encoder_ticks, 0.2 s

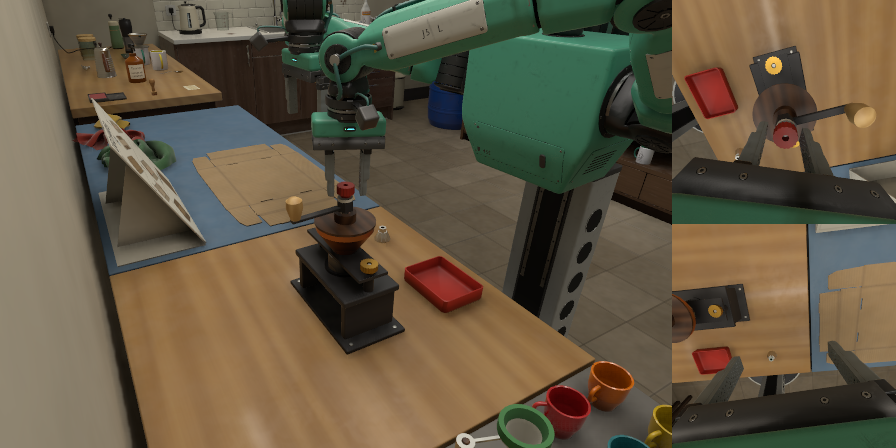R joints 105 46 -83 106 -75 103 -117, 538 -216 306, 0 1 -100, 0 -100 -1, 110. L joints 125 12 -123 87 127 -71 120, 601 16 247, 0 0 -100, 88 -48 0, 42. Torso joints 627. Base. Camera 1008 593 568, -49 -73 -48, -83 55 1
3242,2574,1099,3258,1196,3222,712,110,3470,2180,651,3042,3495,1240,3419,42,627,0,0,2048

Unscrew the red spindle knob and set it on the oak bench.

3243,2574,1099,3259,1197,3222,712,110,3434,2200,705,3040,3445,1203,3108,42,627,0,0,2048
